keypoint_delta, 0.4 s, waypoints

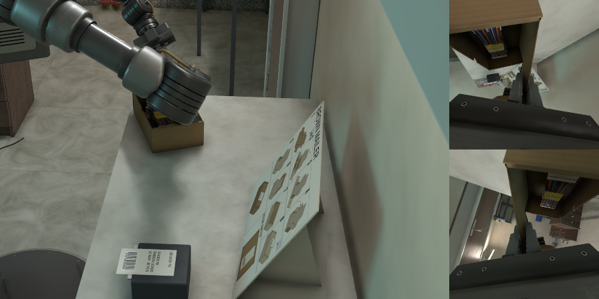R -87 852 1617, -5 53 85, -85 42 -31, 9. L -133 852 1751, 49 53 -70, 86 -43 28, 8. Base. Camera 1010, 2 54 84, 100 -3 0

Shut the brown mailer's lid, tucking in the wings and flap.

R491528491518471511534479516 L479528485532471516548479519 B500500500
